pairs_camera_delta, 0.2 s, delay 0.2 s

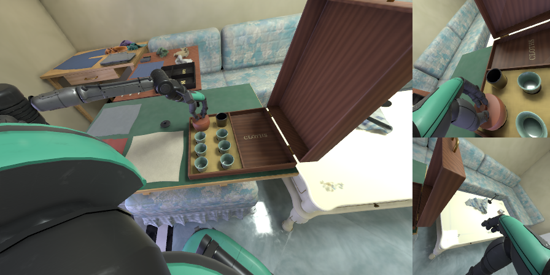R 404 -13 97, 12 64 75, 56 -67 48, 96, tips 15 -12 123, 21 106 124, 4 106 125, -13 107 122, -28 104 102. L -27 -93 594, 12 65 75, -72 57 -39, 11, tips 15 -33 124, 24 -58 125, 6 -61 125, -10 -43 56, -22 -42 51. Base. Head 35 40. Camera 1225, -12 -65 -75

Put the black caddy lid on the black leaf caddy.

R: position x=+0 y=+0 z=+0 rotation rx=+0.1 ry=+0.0 rz=-0.1 | L: grip=+22 thumb thumb_x=+0 thumb_y=+10 thumb_z=+0 index index_x=+0 index_y=-14 index_z=+0 middle middle_x=+0 middle_y=-10 middle_z=+0 ring ring_x=+0 ring_y=+3 ring_z=+8 little little_x=+1 little_y=+2 little_z=+6 | base forward=+0 left=+0 turn_left=+0.0 | head pan=+0.1 tilt=-0.1
